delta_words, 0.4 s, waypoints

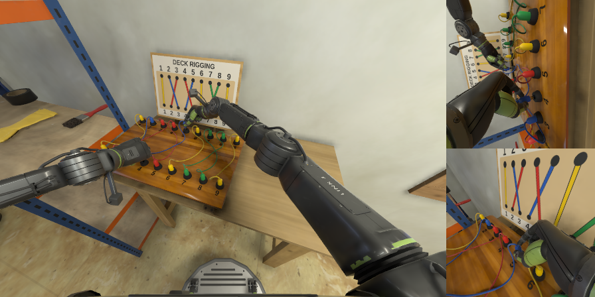R -175 419 572, -69 71 -13, -17 1 99, 3, tips 15 34 123, 16 60 125, 7 45 63, -10 43 56, -22 42 51. L -310 421 369, -43 68 59, -82 -2 -58, 3, tips 17 -34 124, 16 -59 125, 7 -45 62, -10 -43 56, -22 -42 51. Base. Head 0 46. Camera 521, 0 72 69, 100 0 0

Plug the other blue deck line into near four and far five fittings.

R down 10 tipaway 0 close 3t501509497i501491497m500500500r500499500l500500500 L down 9 near 1 close 3t501489497i502511496m500500500r500500500l500500500 B500500500
